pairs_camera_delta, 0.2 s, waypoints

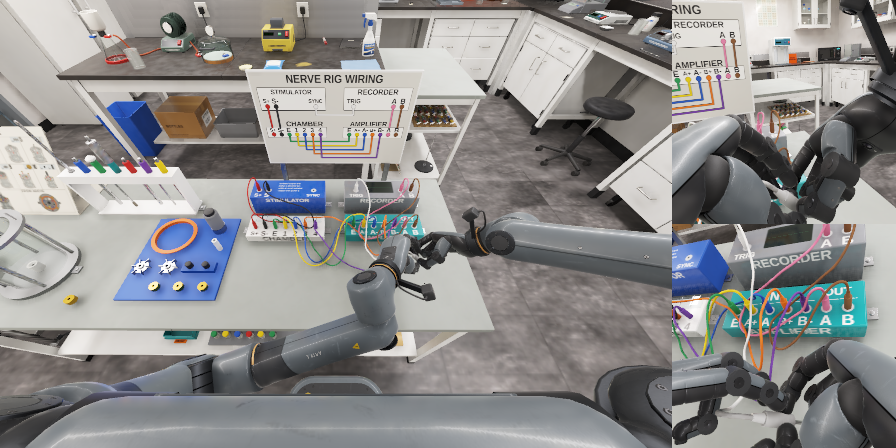R 205 96 598, -72 65 25, 3 -33 94, 0, tips 16 35 107, 25 55 108, 6 45 63, -14 43 56. L 195 84 578, 61 31 73, -3 93 -37, 22, tips 17 -28 123, 25 -66 125, 6 -66 125, -13 -40 67. Base. Head 0 52. Camera 661, 0 -62 -79

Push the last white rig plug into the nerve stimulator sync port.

R: position x=+0 y=+0 z=+0 thumb thumb_x=+4 thumb_y=+9 thumb_z=-4 index index_x=-1 index_y=-9 index_z=-5 middle middle_x=+0 middle_y=+0 middle_z=+1 ring ring_x=+0 ring_y=+0 ring_z=+0 | L: position x=+0 y=+0 z=+0 grip=-8 thumb thumb_x=+0 thumb_y=-4 thumb_z=+0 index index_x=+0 index_y=+5 index_z=+0 middle middle_x=+0 middle_y=+5 middle_z=+0 ring ring_x=+0 ring_y=+0 ring_z=+0 | base forward=+0 left=+0 turn_left=+0.0
